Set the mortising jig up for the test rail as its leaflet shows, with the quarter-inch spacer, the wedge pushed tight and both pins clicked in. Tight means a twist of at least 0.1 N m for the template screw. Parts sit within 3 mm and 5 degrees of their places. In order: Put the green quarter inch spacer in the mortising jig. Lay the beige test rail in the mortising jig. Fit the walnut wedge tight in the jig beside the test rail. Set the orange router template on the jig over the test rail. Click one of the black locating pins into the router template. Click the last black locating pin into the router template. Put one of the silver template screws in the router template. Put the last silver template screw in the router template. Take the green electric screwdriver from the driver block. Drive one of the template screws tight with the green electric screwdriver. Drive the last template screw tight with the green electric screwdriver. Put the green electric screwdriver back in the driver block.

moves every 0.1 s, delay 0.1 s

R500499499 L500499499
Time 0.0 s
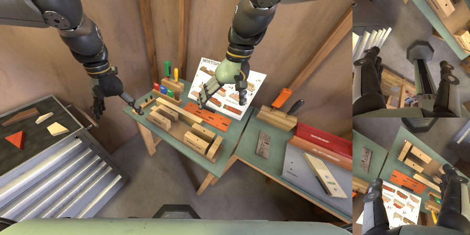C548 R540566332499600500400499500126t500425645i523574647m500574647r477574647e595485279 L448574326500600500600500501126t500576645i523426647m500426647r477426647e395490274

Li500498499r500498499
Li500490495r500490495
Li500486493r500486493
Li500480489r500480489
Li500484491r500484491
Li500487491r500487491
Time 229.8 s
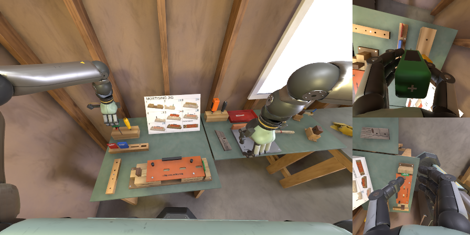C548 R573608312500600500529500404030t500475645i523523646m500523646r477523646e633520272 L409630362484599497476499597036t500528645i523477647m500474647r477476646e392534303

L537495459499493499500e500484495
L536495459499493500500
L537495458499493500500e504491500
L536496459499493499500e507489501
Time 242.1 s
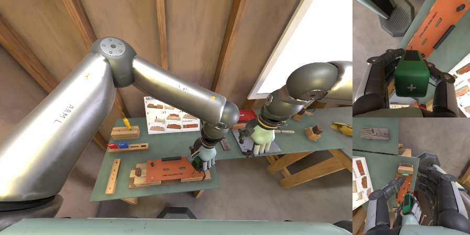C548 R572608312500600500529500404030t500475645i523523646m500523646r477523646e631520273 L525631305488599492441499581036t500528645i523477647m500474647r477476646e467526314

hold
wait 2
L498500498
L498502498
L498503498
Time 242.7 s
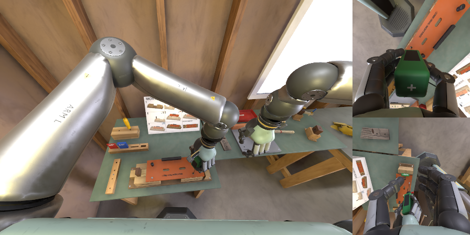C548 R572608312500600500529500404030t500475645i523523646m500523646r477523646e631520273 L525631305488599492441499581036t500528645i523477647m500474647r477476646e467526314

L498503499
L498502499
L498501499
L499501498
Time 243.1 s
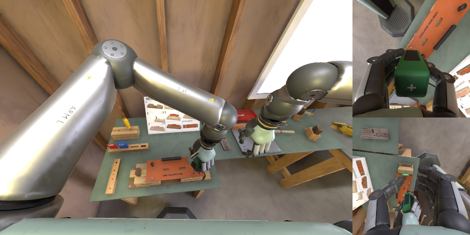C548 R572608312500600500529500404030t500475645i523523646m500523646r477523646e631520273 L524633305488599492441499581036t500528645i523477647m500474647r477476646e467528314

L499501498
L499501498
L499502499
L498503499
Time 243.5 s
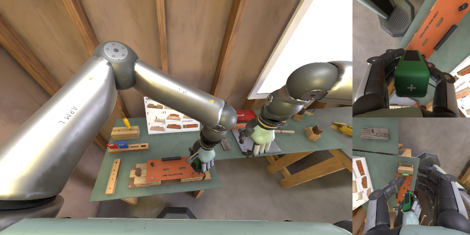C548 R572608312500600500529500404030t500475645i523523646m500523646r477523646e631520273 L524634305488599492441499581036t500527645i523477647m500474647r477476646e468528314

L498505499
hold
hold
hold
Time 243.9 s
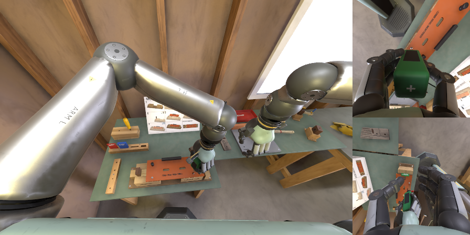C548 R572608312500600500529500404030t500475645i523523646m500523646r477523646e631520273 L524635305488599492441499581036t500527645i523477647m500474647r477476646e468529315

L498505499
hold
hold
hold
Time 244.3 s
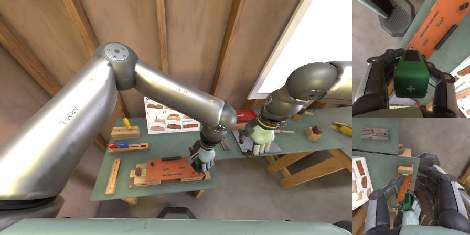C548 R573608312500600500529500404030t500475645i523523646m500523646r477523646e631520273 L524635305488599492441499581036t500527644i523477647m500474647r477476646e468529315

hold
hold
hold
L498504499
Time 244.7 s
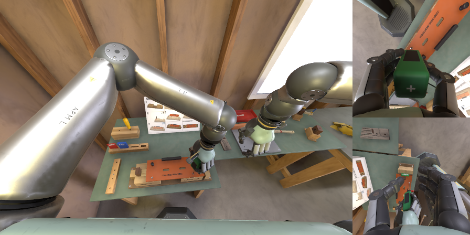C548 R572608312500600500529500404030t500475645i523523646m500523646r477523646e631520273 L524635305488599492441499581036t500527644i523477647m500474647r477476646e468529315

hold
L498504499
hold
L498504499
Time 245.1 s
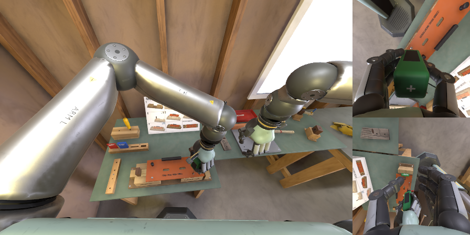C548 R572608312500600500529500404030t500475645i523523646m500523646r477523646e631520273 L524635305488599492441499581036t500527644i523477647m500474647r477476646e468529315

Lt500473489r500516495
L498504499
hold
L498504499
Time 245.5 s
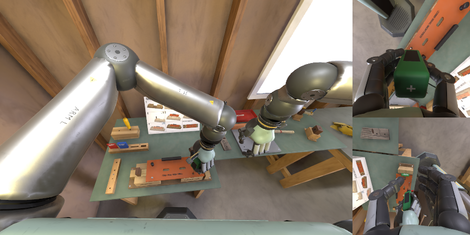C548 R572608312500600500529500404030t500475645i523523646m500523646r477523646e631520273 L524635305488599492441499581036t500527644i523477646m500474646r477476646e468529315

hold
hold
L498504499
hold
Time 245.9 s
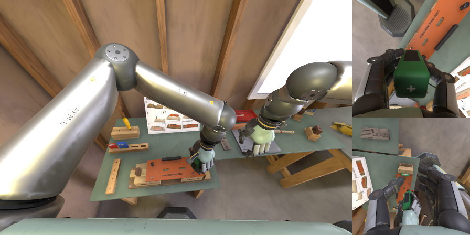C548 R572608312500600500529500404030t500475645i523523646m500523646r477523646e631520273 L524635305488599492441499581036t500527644i523477646m500474646r477476646e468529315

hold
hold
L498504498
hold
